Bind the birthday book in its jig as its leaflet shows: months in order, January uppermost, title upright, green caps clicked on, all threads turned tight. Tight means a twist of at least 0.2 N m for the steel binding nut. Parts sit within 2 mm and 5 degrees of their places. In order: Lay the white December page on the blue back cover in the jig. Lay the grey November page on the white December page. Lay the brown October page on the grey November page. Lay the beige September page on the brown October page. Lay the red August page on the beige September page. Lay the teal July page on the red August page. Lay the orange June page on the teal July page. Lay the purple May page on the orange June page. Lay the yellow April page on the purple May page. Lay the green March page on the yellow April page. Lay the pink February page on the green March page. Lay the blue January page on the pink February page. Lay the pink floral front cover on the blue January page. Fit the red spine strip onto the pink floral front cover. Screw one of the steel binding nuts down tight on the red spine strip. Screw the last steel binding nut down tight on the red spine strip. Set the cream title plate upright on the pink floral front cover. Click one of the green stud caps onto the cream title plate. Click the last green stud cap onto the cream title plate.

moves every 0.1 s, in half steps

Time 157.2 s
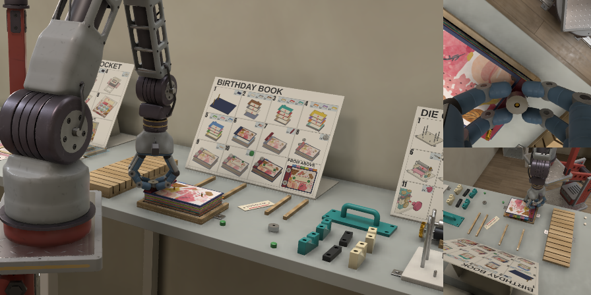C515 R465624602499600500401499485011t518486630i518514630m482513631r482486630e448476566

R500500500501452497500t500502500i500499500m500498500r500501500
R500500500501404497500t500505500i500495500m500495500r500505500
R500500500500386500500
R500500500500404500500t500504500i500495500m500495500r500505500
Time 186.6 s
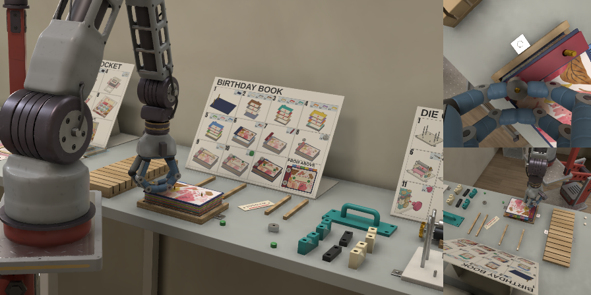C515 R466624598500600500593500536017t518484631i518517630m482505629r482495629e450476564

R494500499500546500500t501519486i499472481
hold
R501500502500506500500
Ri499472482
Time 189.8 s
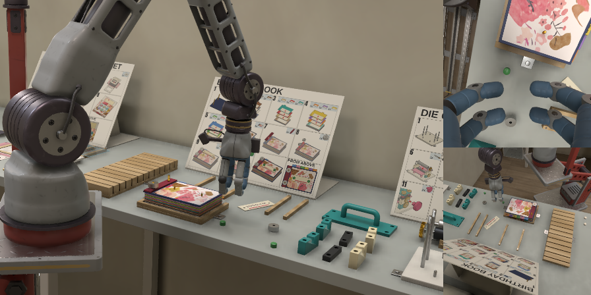C515 R516616581499600500511500599030t518477631i518523631m482523631r482477630e471477549

R608508463499420498500
R594516468499432498500
R576526473501444497500
R555538482501460497500
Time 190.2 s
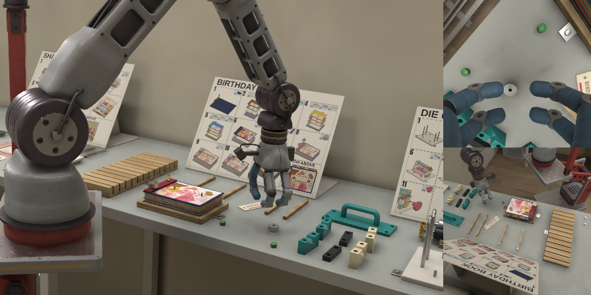C515 R535620574499600501465499594030t518477631i518523631m482523631r482477630e483483546

R540542488499474498500
R520528494499488498500
hold
R500500500
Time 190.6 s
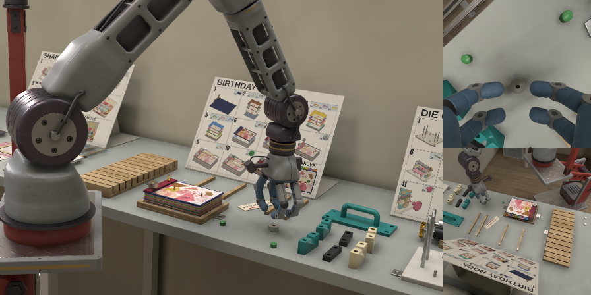C515 R539625573500600500457500590030t518477631i518523631m482523631r482477630e489487547

hold
R500504500500496500500t500501500i500498500m500498500r500501500
R497522499500480500500t500501499i500497499m500497499r500503499
R496542501500466500500t500506497i500490496m500490496r500510496
R496546501500466500500t500501500i500499500m500499500r500501500
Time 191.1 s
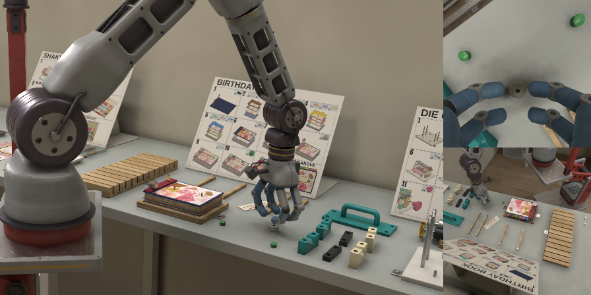C515 R538630573500600500446500584025t518479630i518519629m482519629r482480629e491490548

R497540499500474500500t500504499i500493498m500493498r500506498
R497530499499484498500t500498501i500504502m500504502r500496502
R499522498r500497502
R500510500t500498501i500505502m500505502
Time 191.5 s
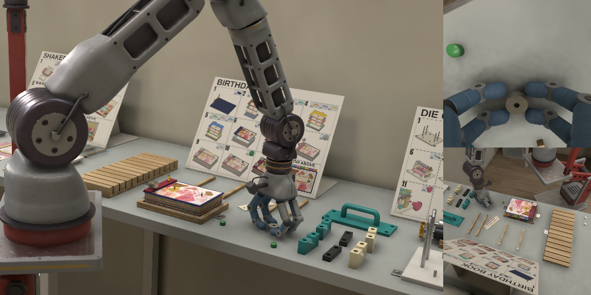C515 R538636573500600500435500576023t518480630i518518630m482518630r482481630e494494550

hold
R500504500t500499501m500502501r500498501
Ri500503501m500502501
Rt500502501i500500501m500500501r500501501
Rt500505501i500496501m500496501r500504501
hold
Rt500504500m500495500r500505500
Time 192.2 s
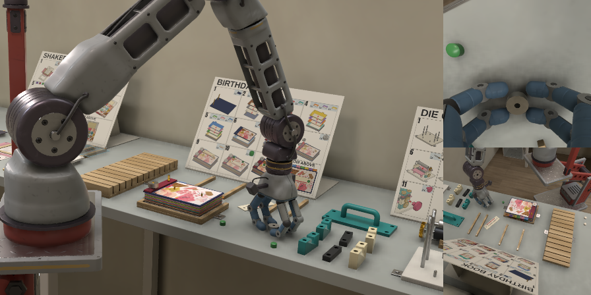C515 R538636573500600500435501576018t518484630i518517630m482517630r482483631e494494550

Rt500503500i500495500m500495500r500505500
Rm500495500r500505500
Rt500502500i500496500m500496500r500505500
Rt500503501i500496501m500496501r500505501
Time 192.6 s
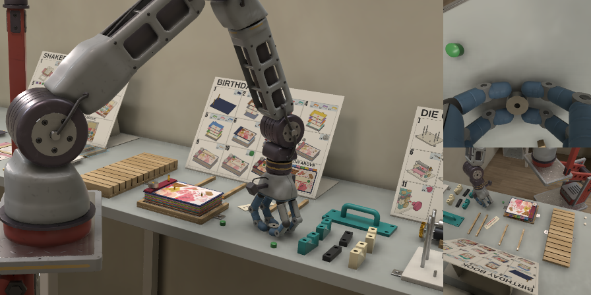C515 R538636573500600500435500576010t518486630i518513630m482512630r482488630e494494550

Rt500503501i500496501m500496501r500505501
Rt500503501i500496501m500496501r500505501
Rt500504500i500495500m500495500r500505500
Rt500504500i500495500m500495500
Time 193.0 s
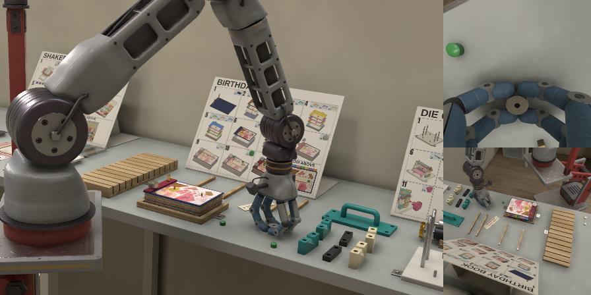C515 R538636573500600500435501576002t518490630i518508630m482508631r482494631e494494550

Rt500504500
Rt500504500
Rt500506496i500490494m500489493r500511493
Rt500513490i500480485m500479484r500522484
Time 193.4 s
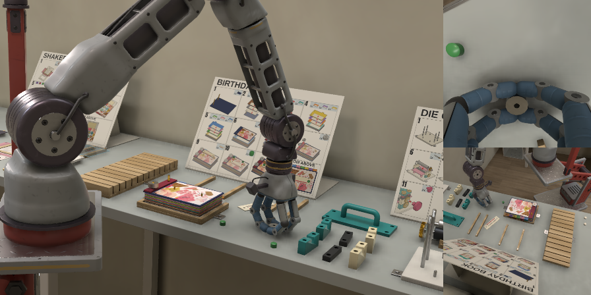C515 R538636573501600500435501576000t518494631i518506630m482506631r482494631e494494550

Rt500518485i500473476m500472476r500529475
R500498500t500516487i500475478m500474478r500527477
R498484501t500516487
R493448504501498502500t500517487i500474478m500473477
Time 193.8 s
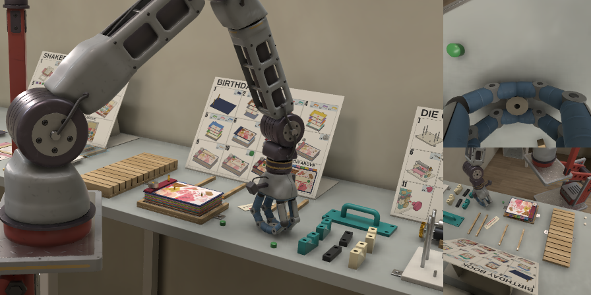C515 R538635573500600500435500576000t518495630i518504630m482504630r482497630e494493550

R485414510500492500500t500516487i500476479m500474478r500525478
R472402519500484500500t500514490i500478483m500477482r500522482
R460414530500474500500t500510493i500484489m500483488r500516488
R439440541500458500500i500485489m500484488
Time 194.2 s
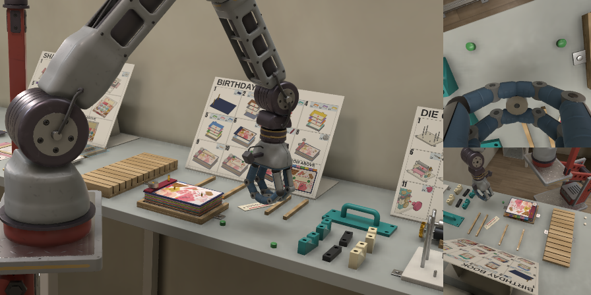C515 R534619576500600500429500570000t518496630i518503630m482504631r482496631e481482547

R420468554498442501500t500508494i500488491m500487490r500513490
R408488564498432501500
R403496568501426502500i500487491m500486490
R399500568501424502500t500509494r500514490
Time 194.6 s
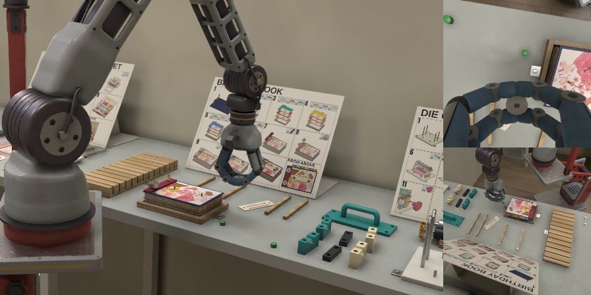C515 R514613590500600500404500527000t518495631i518503631m482504631r482496631e469477552

R399500568500424500500
R399500568500424500500t500508494m500487490r500513490
R401500567501426502500t500507495i500489492m500488492r500512492
R402500569501426502500
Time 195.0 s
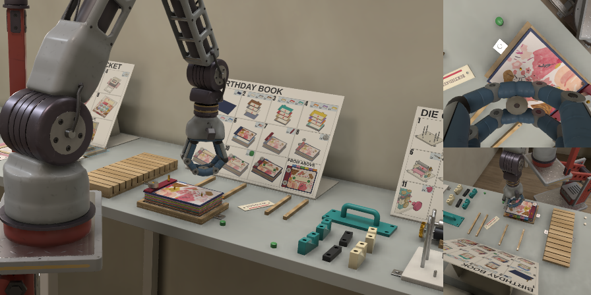C515 R493613604501600500404500472000t518496631i518503631m482504631r482496631e458475559

R399500568501424502500m500488491r500512491
R399500568500424500500
R407500563500430500500
R442500539501456502500
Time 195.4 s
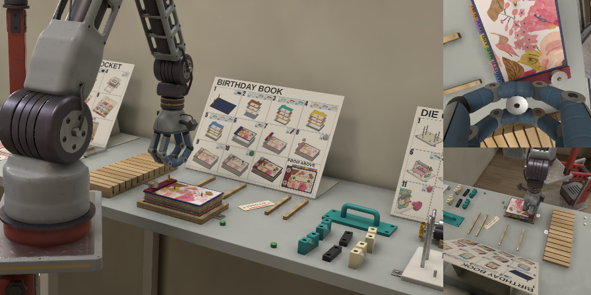C515 R472613618501600500433500426000t518496631i518503631m482504631r482496631e448476566

R480500513
hold
hold
R510514493500496500500
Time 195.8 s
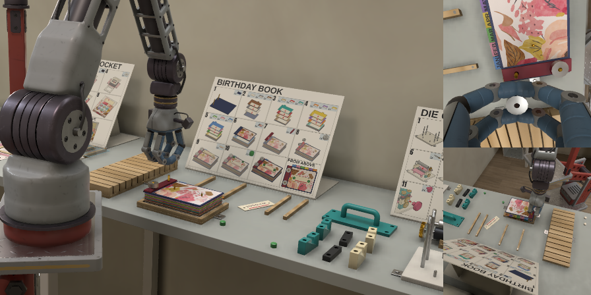C515 R469613620500600500438500421000t518496631i518503631m482504631r482496631e447476567

R518530488500490500500
R520536487500490500500
R515530490500492500500
R508524494
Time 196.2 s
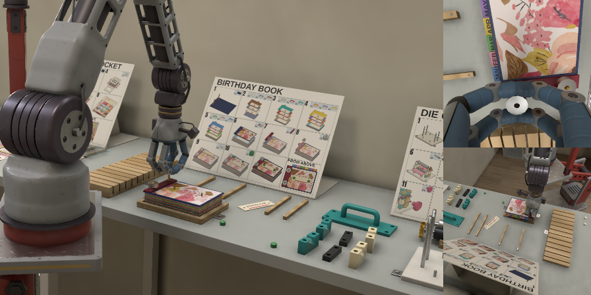C515 R473619618500600500443500418000t518496631i518503631m482504631r482496631e451479570

R503522498
R500520500
R500518500500508500500
R500510500500548500500
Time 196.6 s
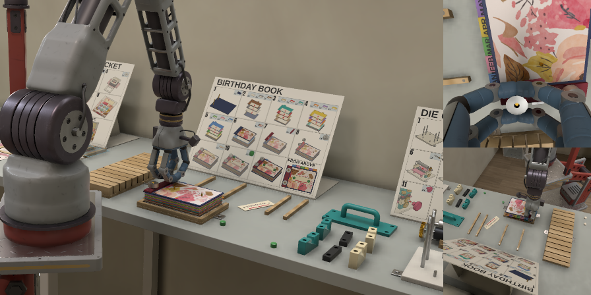C515 R473624617500600500442500418000t518496631i518503631m482504631r482496631e452481572

R500504500500594500500t500508494i500488491
R500502500500618500500t500518484i500473475m500472474r500528474
R500502500500624500500
R500502500500624500500
